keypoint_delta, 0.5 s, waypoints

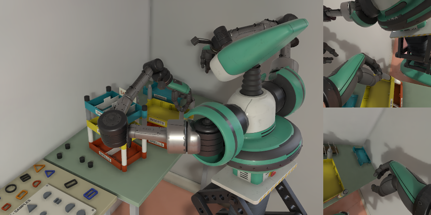R 213 630 1326, -2 100 8, -12 -8 99, 24, tips 15 27 124, 24 67 125, 6 66 125, -10 40 66, -21 39 59. L 109 743 1176, 9 100 4, -99 9 -12, 4, tips 15 -36 124, 23 -55 125, 6 -56 125, -10 -43 56, -22 -42 51. Base. Camera 978, 2 53 84, 100 -3 0

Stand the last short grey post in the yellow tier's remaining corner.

R500500500499500505500501496t500500500i500500500m500500500r500500500l500500499 L500521500504500500496501499t500490497i499505498m499504498r500500499l501500500 B500500500
